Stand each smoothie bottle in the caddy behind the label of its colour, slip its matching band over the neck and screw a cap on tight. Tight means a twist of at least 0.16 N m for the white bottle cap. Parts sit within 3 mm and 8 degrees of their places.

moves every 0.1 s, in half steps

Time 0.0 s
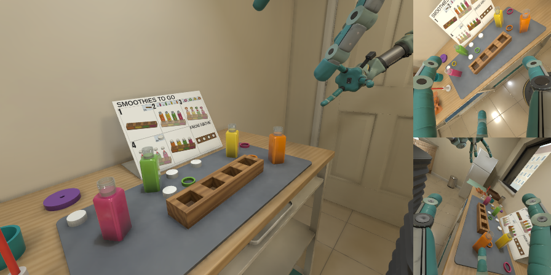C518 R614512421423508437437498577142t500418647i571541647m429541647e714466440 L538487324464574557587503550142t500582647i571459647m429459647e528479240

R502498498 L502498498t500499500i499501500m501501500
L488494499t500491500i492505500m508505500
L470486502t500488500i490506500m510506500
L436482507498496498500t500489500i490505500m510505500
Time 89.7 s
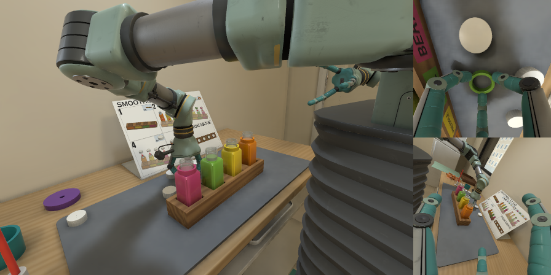C518 R602512426405508470470498595142t500418647i571541647m429541647e702466406 L483579390501600500404501528040t500528646i525486646m476487646e462489329

Li487507495
L500494498
L500474496504500502500
L500448496510500505500
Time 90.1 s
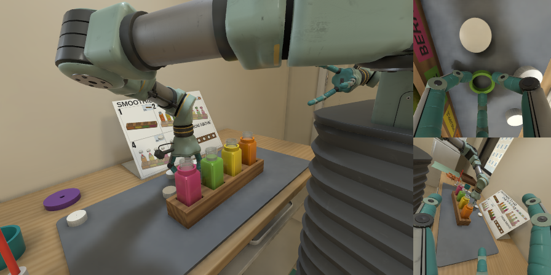C518 R602512426405508470470499595142t500418647i571541647m429541647e702466406 L483577390500600501404500528039t500527645i524486646m476487646e462488329

L502424494528502509500
L505408490545506514500
L509396486553510517500
L513384483547512515500e479460411
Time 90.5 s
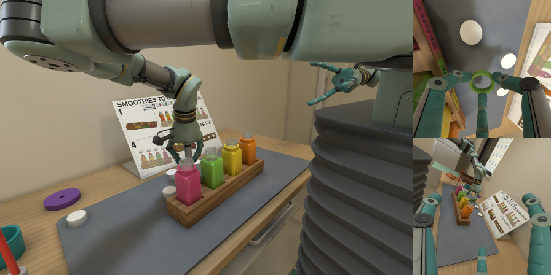C518 R602512426405508470470498595142t500418647i571541647m429541647e702466406 L484561389492596527406484530039t500527645i524486646m476487646e457482316

L519376477529514512500e491448437
L530372472512516507500e498436456
L544382458492516504500
L559398447478516499500
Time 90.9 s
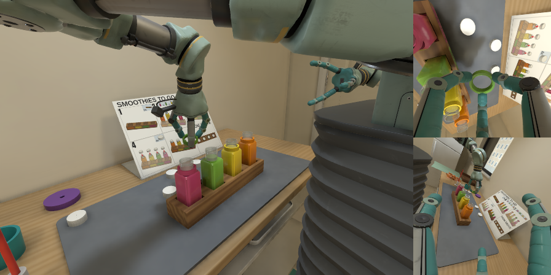C518 R602512426405508470470499595142t500418647i571541647m429541647e702466406 L489539384491594534410478537039t500527645i524486646m476487646e456472306

L563432439460514492500
L563466441449512487500
L557500449449508487500
L548524459460504490500
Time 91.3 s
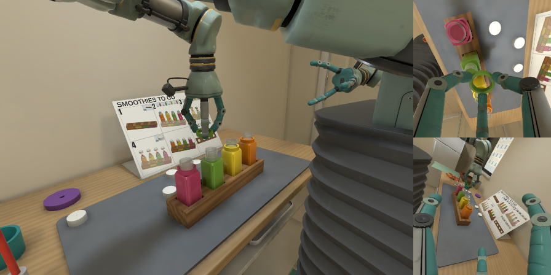C518 R602512426405508470470498595142t500418647i571541647m429541647e702466406 L499533374498599511411493546039t500527645i524486646m476487646e459463312

L532538472476502495500
L515538483
L504524492
L500510494500500498500
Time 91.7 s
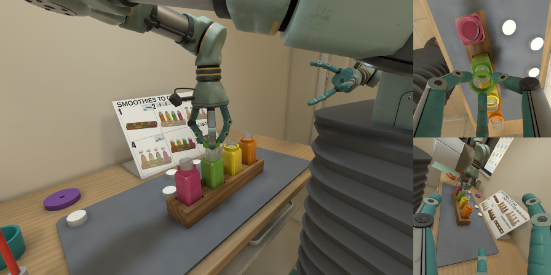C518 R602512426405508470470499595142t500418647i571541647m429541647e702466406 L503540370500600500412500547039t500527645i524486646m476487646e460465317

hold
hold
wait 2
L498502500
L498506500
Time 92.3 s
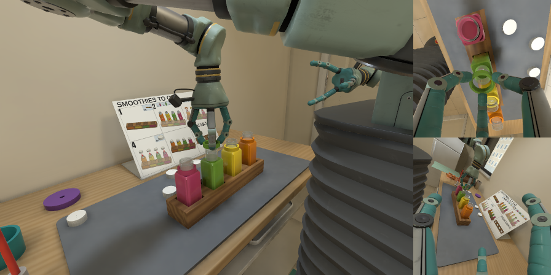C518 R602512426405508470470499595142t500418647i571541647m429541647e702466406 L503540370501600500412500547039t500527645i524486646m476487646e459466316

L498510500i489507495m513506495
L500510498
L500510498
L500510498
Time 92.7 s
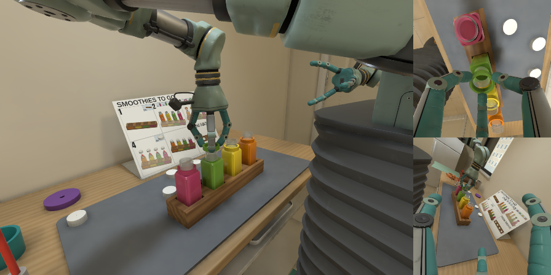C518 R602512426405508470470499595142t500418647i571541647m429541647e702466406 L503542371501600500412500547039t500527646i524487646m477487646e459467317

L500512498
L500512498
L500512496
L500510496
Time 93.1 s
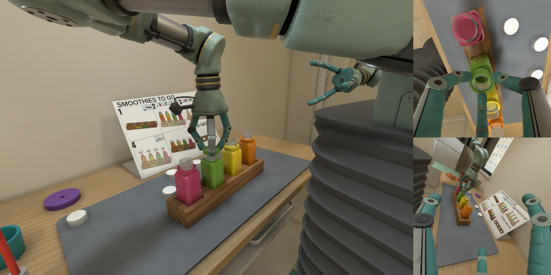C518 R602512426405508470470499595142t500418647i571541647m429541647e702466406 L503545371501600500412501547039t500527646i524487645m477487646e459469318

L500510496
L500510498
L500510498
L500510498e502500506
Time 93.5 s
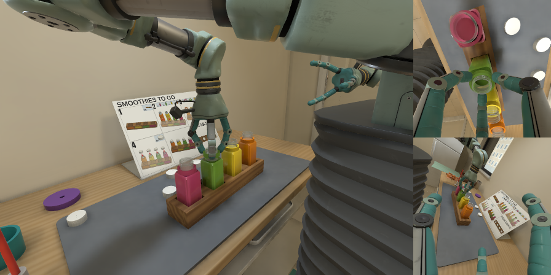C518 R602512426405508470470499595142t500418647i571541647m429541647e702466406 L503547371501600500412500547039t500527646i524487645m477487646e459470318

L500510498
L500510498
L500510498
hold
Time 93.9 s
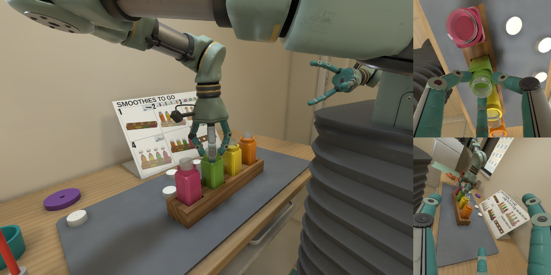C518 R602512426405508470470499595142t500418647i571541647m429541647e702466406 L503549371501600500412500547039t500527646i524487645m477487646e459470318

L498502498
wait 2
L500498498t500496499i494503498m506503498
L500494498t500501500i500500501m501500500
Lt500502500i501499500m499499500
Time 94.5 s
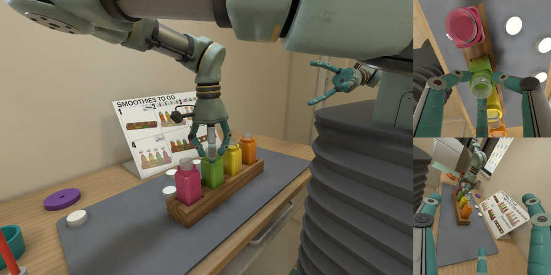C518 R602512426405508470470499595142t500418647i571541647m429541647e702466406 L503549371501600500412500547040t500528646i525486646m476487646e459470318

Lt500503500i502499500m498499500
Lt500503500i503498500m497498500
Lt500507500i506496500m492496500
Lm493496500
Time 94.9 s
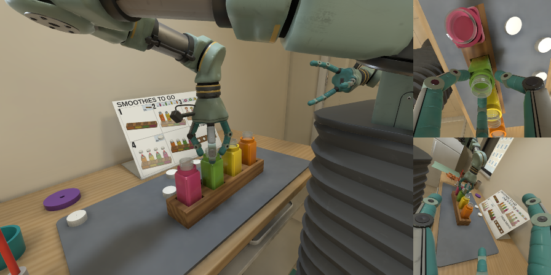C518 R602512426405508470470499595142t500418647i571541647m429541647e702466406 L503549371501600500412500547052t500534646i530483646m471484646e459470318

Lt500505500i504497500m494497500
L500494496t500501501i501499501m498499501
L500476496
L496454496
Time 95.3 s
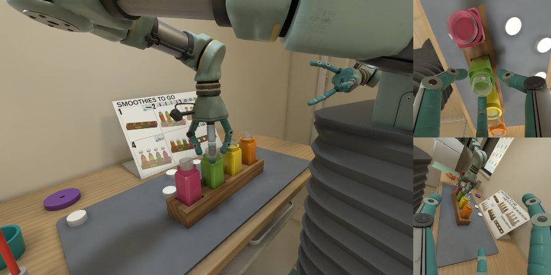C518 R602512426405508470470499595142t500418647i571541647m429541647e702466406 L503548371501600500412500547058t500537647i532482647m467482647e459470318

L476438493508496502500
L453436485516492505500
L421448474531486512500
L400464467545480516500
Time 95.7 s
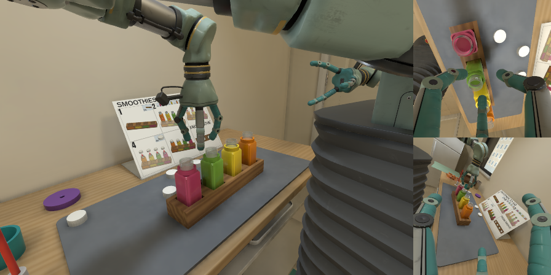C518 R602512426405508470470499595142t500418647i571541647m429541647e702466406 L493537369496599512410491542058t500537647i532482647m468482647e457466307

L384482462553470521500
L380492462551462519500
L376498463539456514500
L374500467526454507500
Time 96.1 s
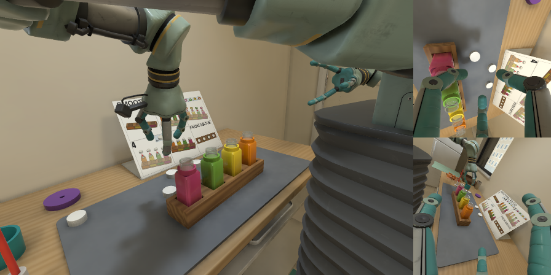C518 R602512426405508470470498595142t500418647i571541647m429541647e702466406 L474535364483592536405475519058t500537647i532482647m468482647e455476279

L371504469514452501500
L371508469508454496500
L372516467508454494500
L372522467508454492500
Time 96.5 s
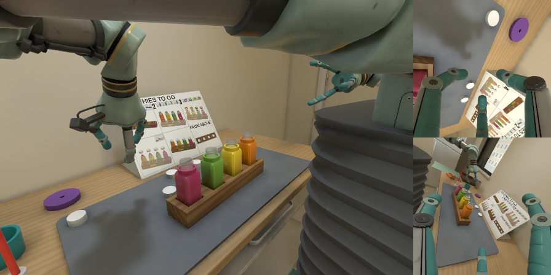C518 R602512426405508470470499595142t500418647i571541647m429541647e702466406 L448538358473589536404476486058t500537647i532482647m468482647e457482268

L376536467505452490500e504506492
L379546470497454484500e497494516
L391560476484456471500
L405570481472460460500
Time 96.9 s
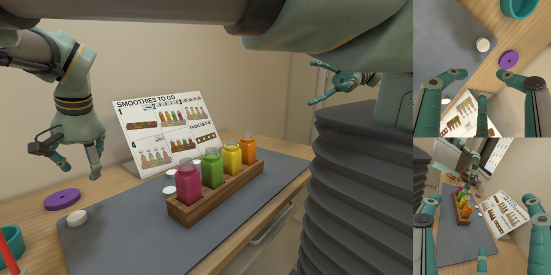C518 R602512426405508470470498595142t500418647i571541647m429541647e702466407 L427547353476594524409487460058t500537647i532482647m468482647e457482268

L427582486464468456500
L443590489464474460500
L462592492472482468500
L476590495481488481500
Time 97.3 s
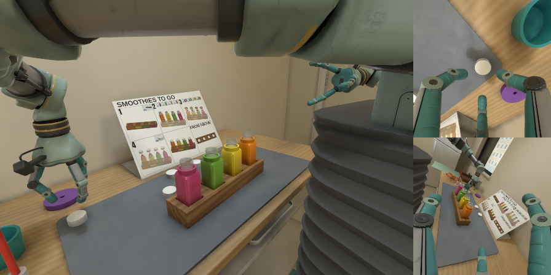C518 R601512426405508470470499595142t500418647i571541647m429541647e702466406 L417564351497600502414499448058t500537647i532482647m468482647e454482290

L490574495
L496554496498498498500
L500528498
L502510498500500500500
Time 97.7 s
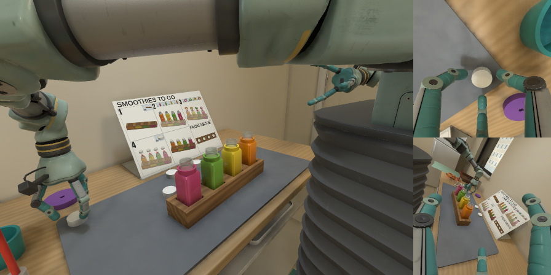C518 R602512426405508470470498595142t500418647i571541647m429541647e702466406 L416573351500600500415500447058t500537647i532482647m468482647e454487297

L502500500
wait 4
L502496498
hold
hold
L504500498
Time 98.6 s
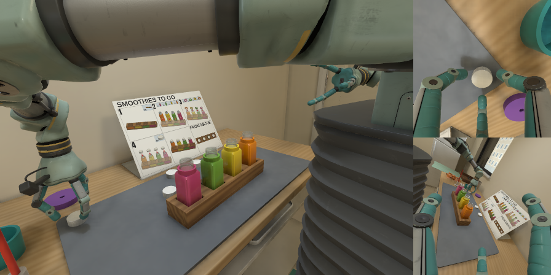C518 R602512426405508470470498595142t500418647i571541647m429541647e702466406 L416573351500600500415500447058t500537647i532482647m468482647e454487297

L504506498502500500500
L502514498
L502520498t500497500i497501500m503502500
L502518498t500494499i491505498m509505498
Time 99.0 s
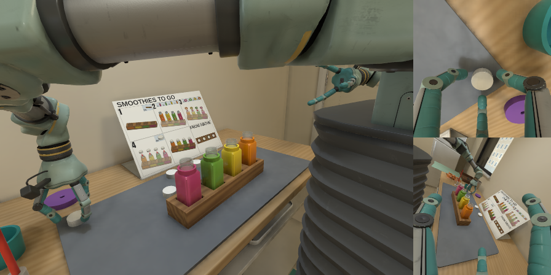C518 R602512426405508470470498595142t500418647i571541647m429541647e702466406 L417576351500600500415500447056t500536647i531482647m468482647e454488297

L502514498t500497500i497502500m503502500
L502506498t500490500i492505500m508504500
L502504498t500489500i491505500m510505500
Lt500493500i495503500m505503500
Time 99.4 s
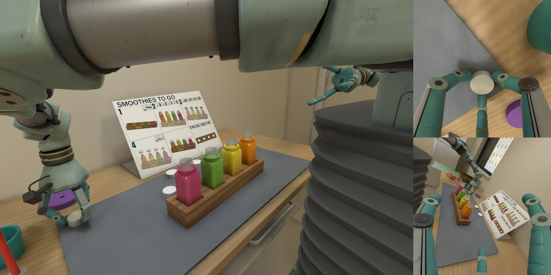C518 R602512426405508470470499595142t500418647i571541647m429541647e702466406 L417578351500600500415500447038t500527647i524486647m476486647e454490298

Lt500493497i489506495m511506495
Lt500484492i478513488m522512488
Lt500477488i471517481m529517481
Lt500478489i472516483m528516483
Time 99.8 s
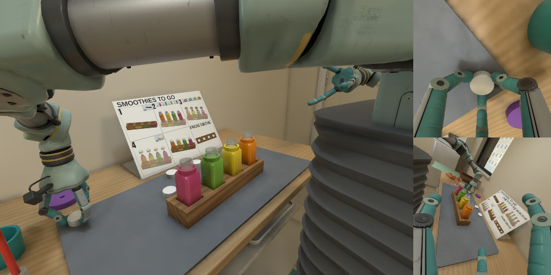C518 R602512426405508470470499595142t500418647i571541647m429541647e702466406 L417578351500600500415500447035t500525646i522488646m478487646e454490298

L502492498m527516484
L502472498
L502446498502500502500
L502408498509498511500
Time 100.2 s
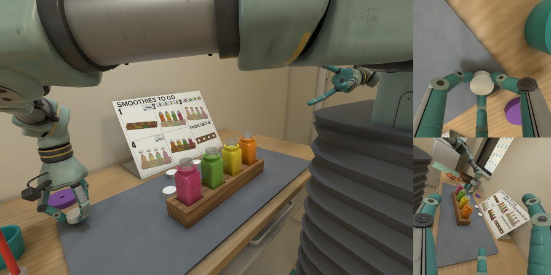C518 R602512426405508470470499595142t500418647i571541647m429541647e702466406 L417576351500600500415500447034t500525646i522488646m478487646e454488296

L504380496517498519500
L504362494528494532500
L506358494536494538500
L506358494540492540500i471515483m526517484
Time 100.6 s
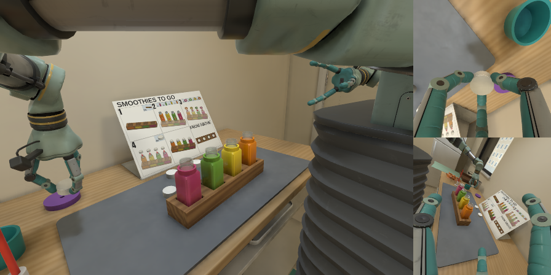C518 R602512426405508470470498595142t500418647i571541647m429541647e702466406 L416556351487598512417495445034t500525646i522488646m478487646e455481278

L508358496538490534500
L514358499529488524500
L528362501519488511500
L556378503510490501500
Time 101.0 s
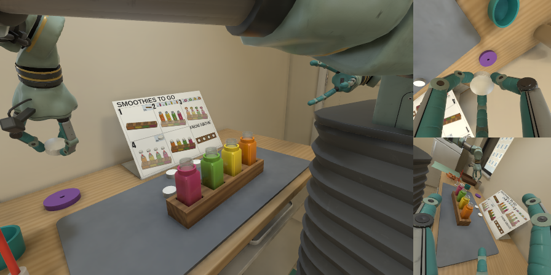C518 R602512426405508470470498595142t500418647i571541647m429541647e702466406 L418528351466589532422492438034t500525646i522488646m478487646e458482265

L586400505506492494500
L614434504507492490500
L632462505507490488500e502486500
L640486505507490486500e500486506
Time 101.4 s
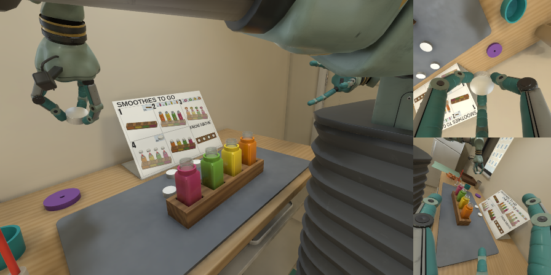C518 R602512426405508470470499595142t500418647i571541647m429541647e702466407 L433514352467588534425498434034t500525646i522488646m478487646e458480264

L644496508505492484500e497480514
L644500508497492478500
L642500508489492473500
L640508509476492467500
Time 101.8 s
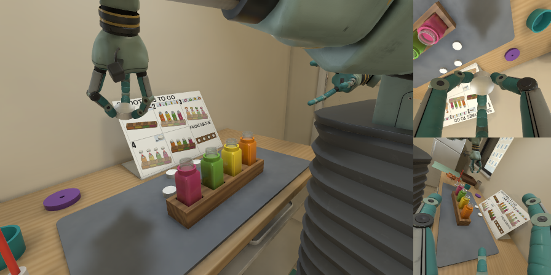C518 R602512426405508470470498595142t500418647i571541647m429541647e702466407 L458513353474591533429506430034t500525646i522488646m478487646e458476268

L636524511464492462500
L620554510458492464500e490454612
L598582509458494468500
L566602506467496478500
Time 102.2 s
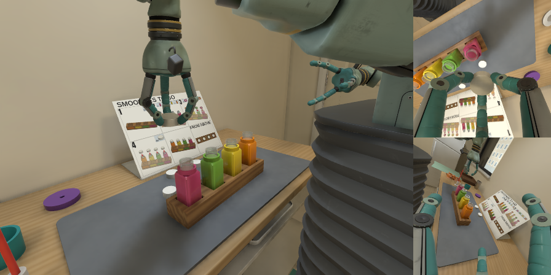C518 R602512426405508470470499595142t500418647i571541647m429541647e701466407 L483521354494599510435503424034t500525646i522488646m478487646e456468285

L538602500479498485500
L516582497
L504556496
L500528498m526518485
